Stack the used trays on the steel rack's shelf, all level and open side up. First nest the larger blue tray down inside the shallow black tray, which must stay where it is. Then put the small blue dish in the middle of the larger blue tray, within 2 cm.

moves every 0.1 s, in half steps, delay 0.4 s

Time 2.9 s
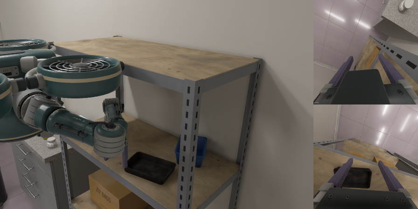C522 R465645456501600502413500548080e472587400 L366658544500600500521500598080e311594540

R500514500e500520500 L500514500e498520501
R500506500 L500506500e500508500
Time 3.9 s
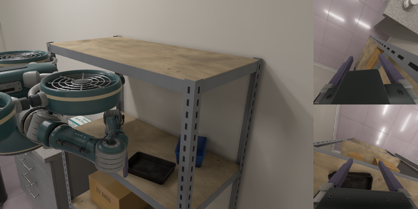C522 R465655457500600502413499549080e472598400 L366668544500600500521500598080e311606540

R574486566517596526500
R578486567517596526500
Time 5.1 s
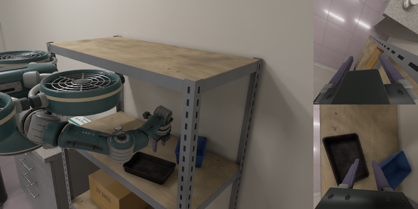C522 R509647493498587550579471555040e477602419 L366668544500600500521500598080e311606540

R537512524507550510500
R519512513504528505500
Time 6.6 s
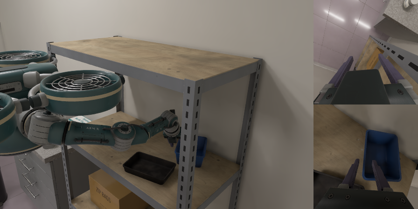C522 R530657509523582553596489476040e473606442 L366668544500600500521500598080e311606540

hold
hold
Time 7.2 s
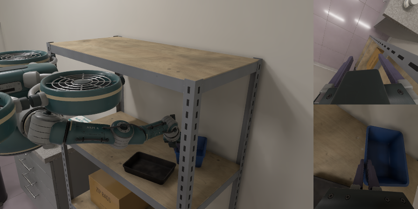C522 R530661511523582553596488476003e472606445 L366668544500600500521500598080e311606540

R486438483499470498500
R474450473499464498500
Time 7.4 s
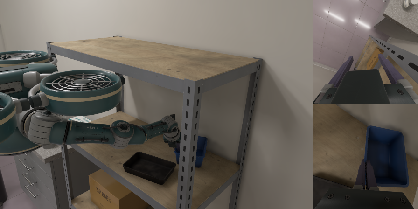C522 R530661511523582553596489476002e472606445 L366668544500600500521500598080e311606540

R467466462502460499500
R461478456501458502500
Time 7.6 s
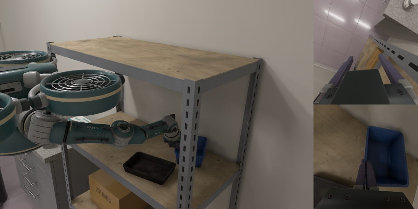C522 R530660510522582554597489478002e473605445 L366668544500600500521500598080e311606540

R459486450500460500500
R459488450500460500500
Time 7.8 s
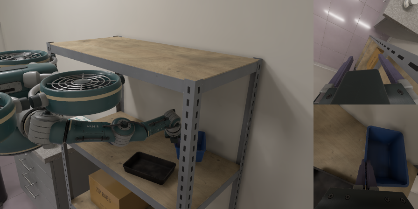C522 R528653509516582555599488488002e474603443 L366668544500600500521500598080e311606540

R458490448500460500500
R457492451500458500500e503494465
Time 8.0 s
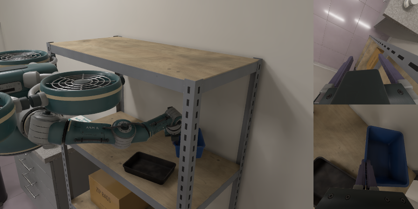C522 R525649505509581557599488502002e475602438 L366668544500600500521500598080e311606540

R458494448500458500500e503494470
R458494448499460503500e500494475
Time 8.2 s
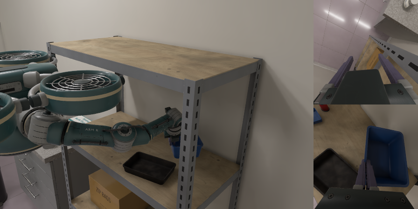C522 R520647499498581558597488520002e476603430 L366668544500600500521500598080e311606540

R458496448499460503500
R457498446500460500500
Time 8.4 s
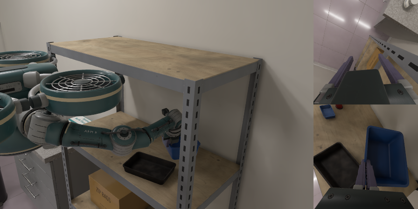C522 R517646495492581557594488531002e477603428 L366668544500600500521500598080e311606540

R459500446500460500500
R462502447500460500500
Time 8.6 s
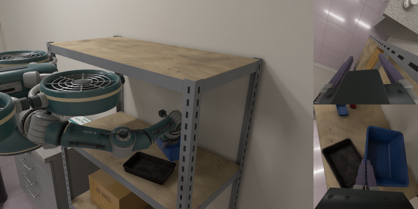C522 R511646488481581555587488548002e477602423 L366668544500600500521500598080e311606540

R463502449500460500500
R466506454500464500500
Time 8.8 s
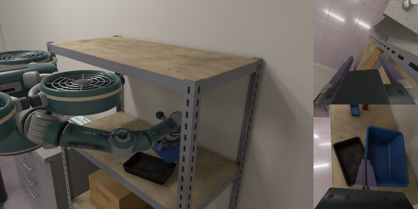C522 R507645483473582551579488560002e477602420 L366668544500600500521500598080e311606540

R474512464500470500500
R484518478500480500500
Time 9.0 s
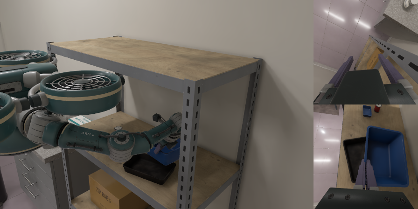C522 R503645477466582547570488571002e477602418 L366668544500600500521500598080e311606540

R493514490500490500500
hold
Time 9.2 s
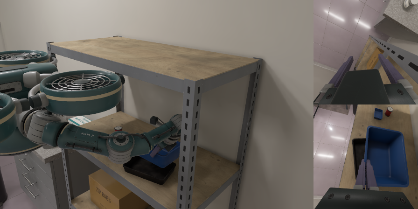C522 R499646472460582542559488580002e476602416 L366668544500600500521500598080e311606540

hold
hold
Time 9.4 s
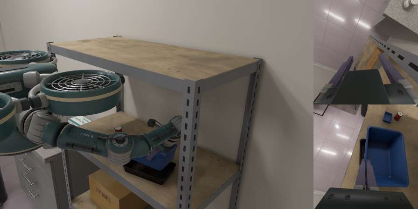C522 R497647469457582538552488584002e476602416 L366668544500600500521500598080e311606540

hold
R503516501501498502500
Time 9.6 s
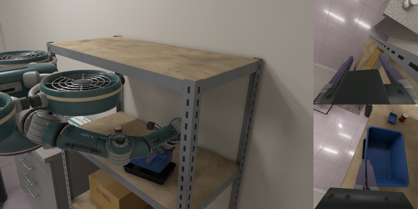C522 R496648468455582536549488587002e476603416 L366668544500600500521500598080e311606540

R503534501
R503540501500498500500
R502538499
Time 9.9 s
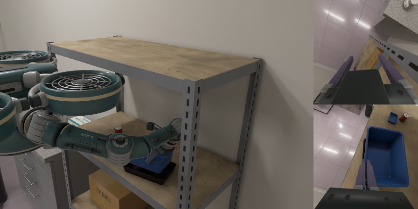C522 R496649468455582536548488587002e476603416 L366668544500600500521500598080e311606540

R502534499
R500532500500500500524
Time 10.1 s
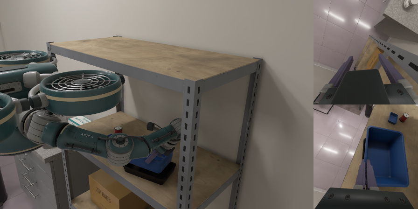C522 R496650468455582536548489587002e476603417 L366668544500600500521500598080e311606540

R501518502
hold
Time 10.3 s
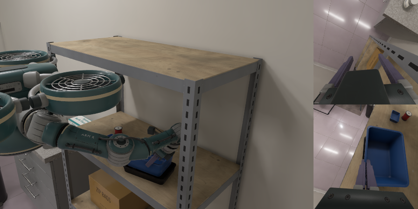C522 R496655468454582535547489587002e476606418 L366668544500600500521500598080e311606540

hold
hold
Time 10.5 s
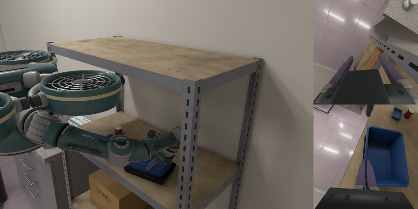C522 R496658468454582535547489587002e476606419 L366668544500600500521500598080e311606540

hold
hold
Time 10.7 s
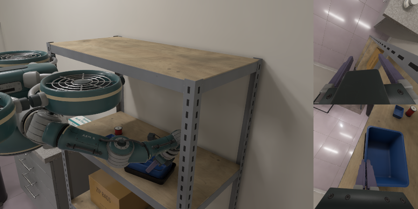C522 R496660468454582535547489587002e475607419 L366668544500600500521500598080e311606540

hold
hold
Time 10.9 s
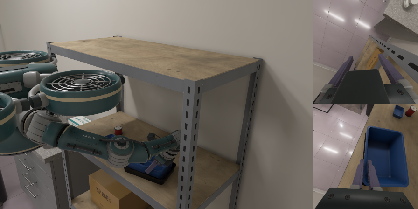C522 R496660468454582535547489587020e475607419 L366668544500600500521500598080e311606540

hold
R504474499497500499500
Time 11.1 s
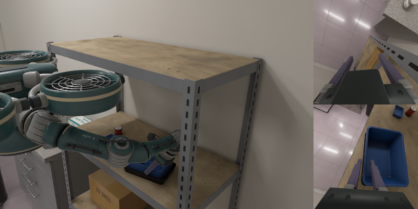C522 R496660468454582535547489587026e475607419 L366668544500600500521500598080e311606540

R503448501497502497500
R485442524494504496500
R460452551490506495503
R442472573490506495500e502494506
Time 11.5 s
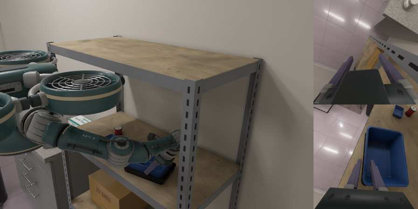C522 R496660468454582535547489587026e475607419 L366668544500600500521500598080e311606540

R435490584492508494500
R432504587494508496500
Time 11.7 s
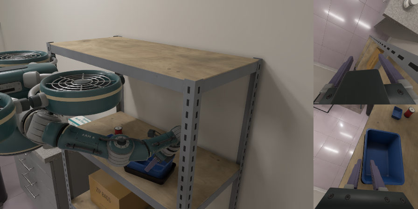C522 R496653468456583534548489587026e476604418 L366668544500600500521500598080e311606540

R434506589496508495500
R433508591496508495500
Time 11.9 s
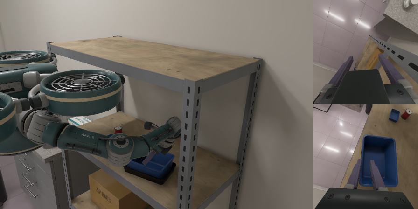C522 R493650473458585532549491587026e476604417 L366668544500600500521500598080e311606540

R435510591496508495500
R437510590499508496500
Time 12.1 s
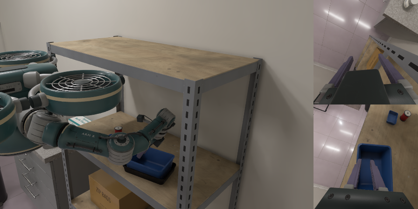C522 R484649483462587530552493585029e476605421 L366668544500600500521500598080e311606540

R435510591501508496500
R435512591503510495500
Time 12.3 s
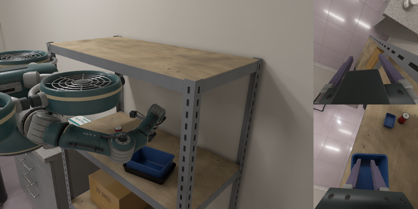C522 R479649490463588530553494584029e476605424 L366668544500600500521500598080e311606540

R433512591503510497500
R434512589505510496500e473502567
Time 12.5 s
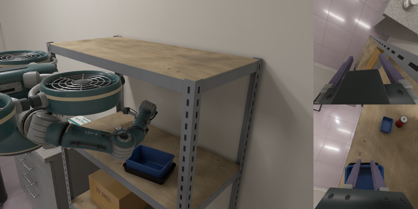C522 R472650500466589529556494583029e476607430 L366668544500600500521500598080e311606540

R434510589507510496500
R435508584507510496500
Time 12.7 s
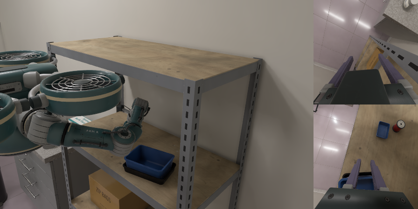C522 R466651509468590530558493581029e474608437 L366668544500600500521500598080e311606540

R437508577507510496500
R454518559508508498500
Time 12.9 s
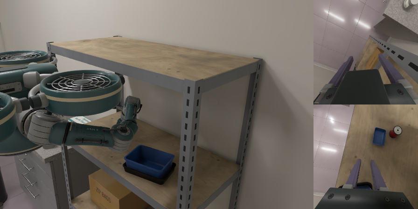C522 R458653518471590531561492579029e471609445 L366668544500600500521500598080e311606540

R472526538508506498500
R488520516
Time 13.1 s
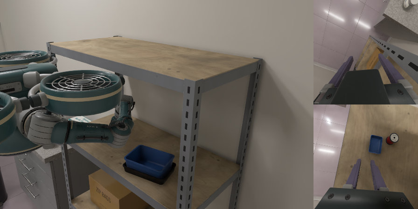C522 R452654528473590534563489577029e468609452 L366668544500600500521500598080e311606540

R496508506
hold
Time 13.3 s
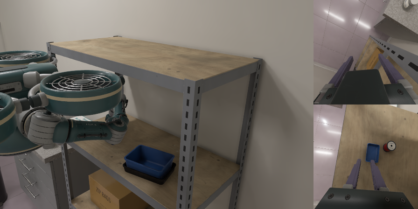C522 R445654536476590537565487575029e464609459 L366668544500600500521500598080e311606540

hold
hold
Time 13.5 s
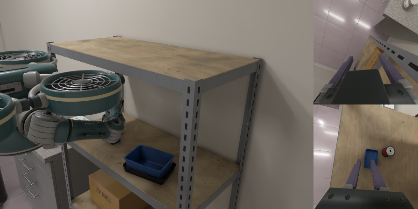C522 R441657540477589539567485573029e461611462 L366668544500600500521500598080e311606540

R497524505
R495548510500500500471
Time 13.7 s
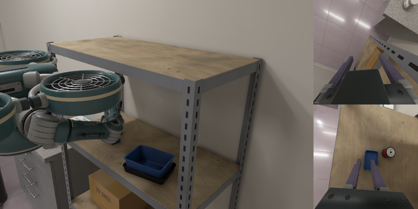C522 R441658541478589540567484572029e461611462 L366668544500600500521500598080e311606540

R493556511
R494548508
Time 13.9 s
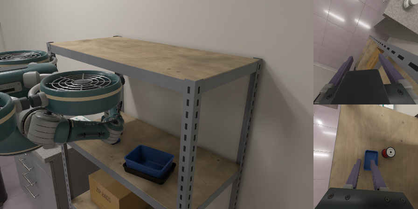C522 R441658541478589540567484572029e461611462 L366668544500600500521500598080e311606540

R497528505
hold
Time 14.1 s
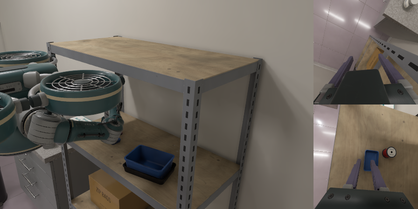C522 R440661542478589540567484572029e460612462 L366668544500600500521500598080e311606540

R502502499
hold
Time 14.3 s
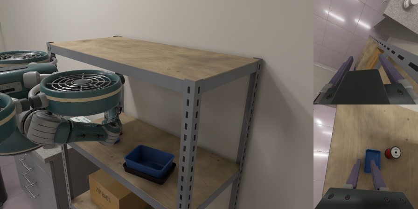C522 R440667543478589540567484572027e458614463 L366668544500600500521500598080e311606540

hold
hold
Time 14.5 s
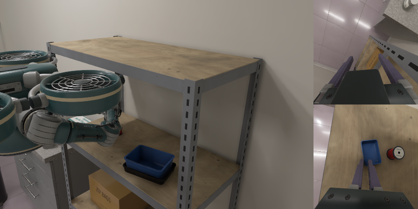C522 R439669543478589540567484572009e457616463 L366668544500600500521500598080e311606540

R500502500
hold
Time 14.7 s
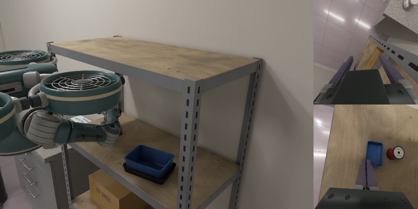C522 R440669543478589541567484572002e457616463 L366668544500600500521500598080e311606540

hold
R501476497500498500500
R508448493500494500500
R527428479498490501500
R543430459499486503500e541464472
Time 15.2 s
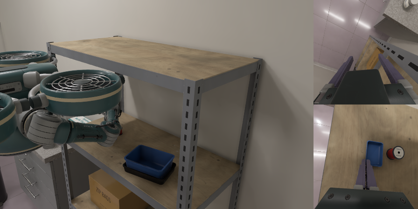C522 R440669543478589540567484572002e457616463 L366668544500600500521500598080e311606540

R561448442499486503500
R573470432499484503500
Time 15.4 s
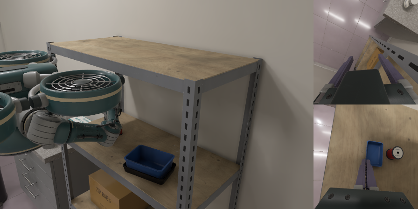C522 R440666543477589540566484573002e457615463 L366668544500600500521500598080e311606540

R578480429499484503500
R579480426498484501500
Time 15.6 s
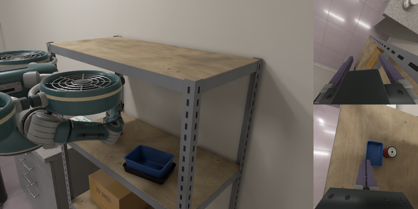C522 R445657539475589539563484576002e462610460 L366668544500600500521500598080e311606540

R577478427497486499500
R575476425500486500500
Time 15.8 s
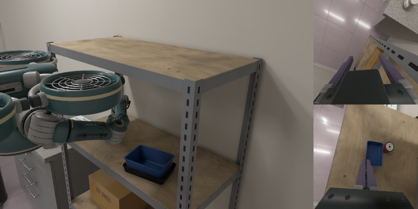C522 R450654534473589538560485579002e465609457 L366668544500600500521500598080e311606540

R573476422500486500500
R572480418500486500500
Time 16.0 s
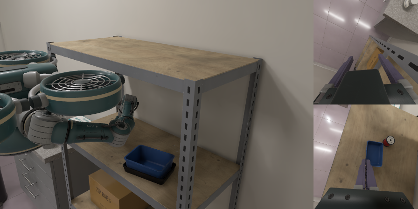C522 R458652526470589536555485582002e469608451 L366668544500600500521500598080e311606540

R567484415499486498500
R565488414499486498500
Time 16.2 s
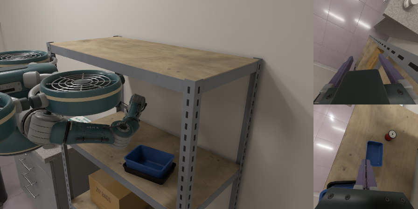C522 R466649518469589534551486585002e472607446 L366668544500600500521500598080e311606540

R563494410499488498500
R563500408499488498500e507484456
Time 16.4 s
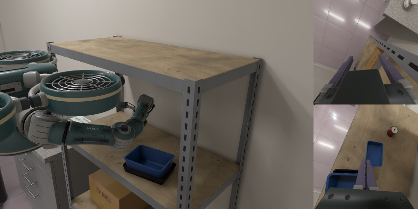C522 R474647510467589533546485587002e474605441 L366668544500600500521500598080e311606540

R557504410501490497500e507484458
R553506418501492497500
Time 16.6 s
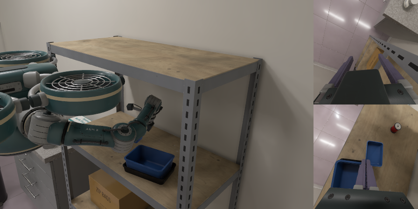C522 R481645501466589531542485590002e475604436 L366668544500600500521500598080e311606540

R542510434501492497500
R529512453
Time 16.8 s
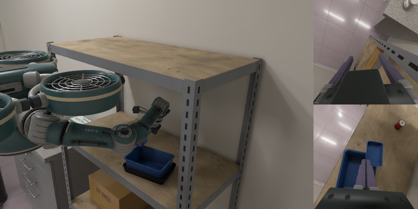C522 R489645489465589530537484592002e477602429 L366668544500600500521500598080e311606540

R515508476
R506504492499500498500
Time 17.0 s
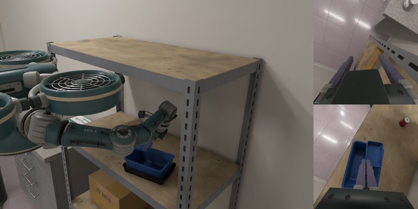C522 R494645482464589529535483592002e477601426 L366668544500600500521500598080e311606540

hold
hold
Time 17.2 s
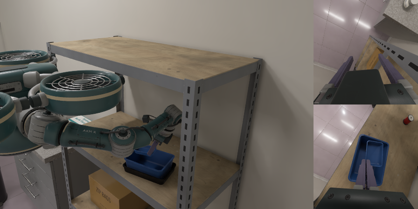C522 R498647475464589529532482593002e477601423 L366668544500600500521500598080e311606540

hold
R503518503
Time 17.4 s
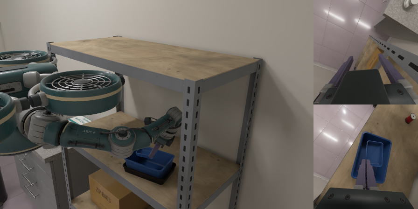C522 R499647474464589529532483593002e477601423 L366668544500600500521500598080e311606540

R506540504
R508556506
